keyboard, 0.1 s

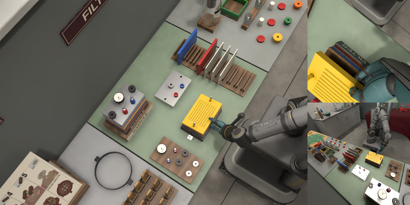R 139 1331 466, -69 22 69, 18 98 -12, 6, tips 15 36 102, 19 55 107, 4 55 107. Base. Camera 2215, -8 92 39, 100 8 0

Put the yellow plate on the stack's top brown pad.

> f1 x6 thumb 0 -9 3 index 1 4 1 middle 0 -1 1
